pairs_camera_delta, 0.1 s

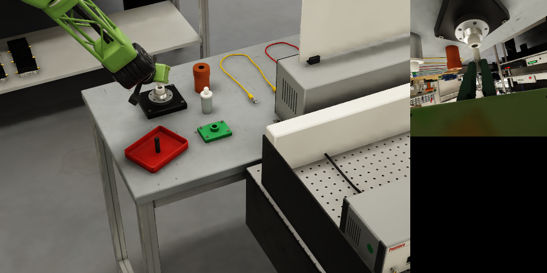R -129 -169 1924, 21 2 98, -97 -13 21, 12. Camera 1191, -3 -77 -64

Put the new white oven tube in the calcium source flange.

position x=+0 y=+2 z=+1 rotation rx=-0.1 ry=+0.0 rz=-0.1 grip=-4
